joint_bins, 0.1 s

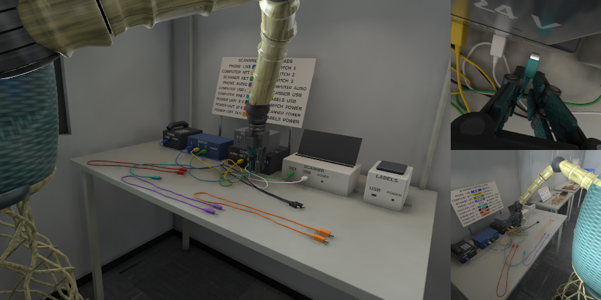R joints 113 26 31 93 -69 -40 45, 816 -212 829, 10 1 -99, 6 -100 -1, 16. Torso joints 684. Base. Camera -68 -806 1188, 73 62 -27, 66 -75 4

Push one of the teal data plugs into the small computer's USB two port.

129 128 128 129 128 128 128 0 128 128 128 128
